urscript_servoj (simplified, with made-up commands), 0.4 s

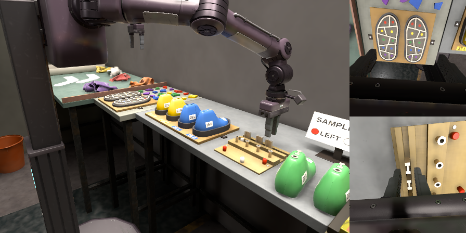R joints 85 47 -116 45 -65 18 2, 555 -500 77, 0 -1 -100, -100 -1 0, 23. L joints 143 51 -143 98 -79 29 125, 482 357 329, 0 0 -100, 0 -100 0, 110. Torso joints 872. Base. Camera -178 -926 430, 55 76 -35, 81 -59 0
right: servoj([1.4853, 0.8196, -2.0275, 0.7842, -1.1422, 0.3083, 0.0429])
right: rq_move(202)
left: servoj([2.5034, 0.8931, -2.4889, 1.7086, -1.3834, 0.5052, 2.1757])
left: rq_move(0)
set_torso([0.872])
set_base([0.000, 0.000, 0.0000])

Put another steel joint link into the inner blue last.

right: servoj([1.4557, 0.8015, -2.0267, 0.7512, -1.1218, 0.3233, 0.0385])
set_base([0.000, 0.000, 0.0001])
